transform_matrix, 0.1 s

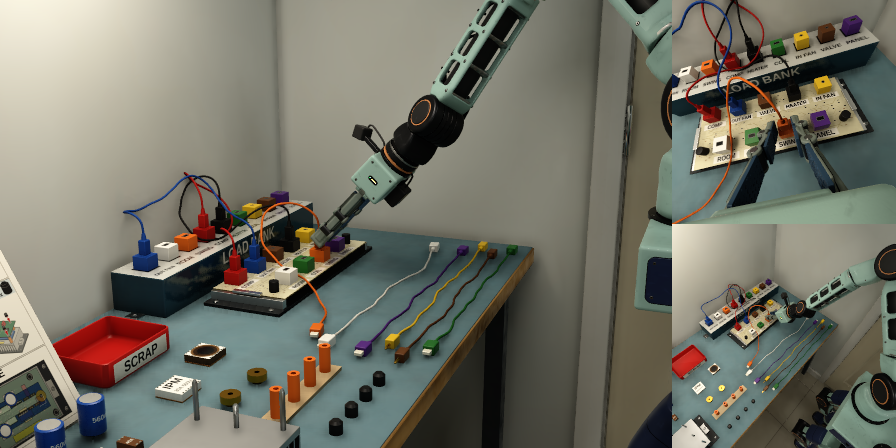R 633 -109 75, 69 0 -72, 1 -100 0, 26. Base. Camera 20 1166 479, 41 -87 -27, -91 -42 -1
matrix: 0.724 0.008 0.690 0.633 0.009 -1.000 0.002 -0.109 0.690 0.005 -0.724 0.075; gripper: 0.026
base: 0.000 0.000 0.000

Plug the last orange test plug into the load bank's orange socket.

matrix: 0.722 -0.001 0.692 0.621 -0.004 -1.000 0.002 -0.109 0.692 -0.004 -0.722 0.092
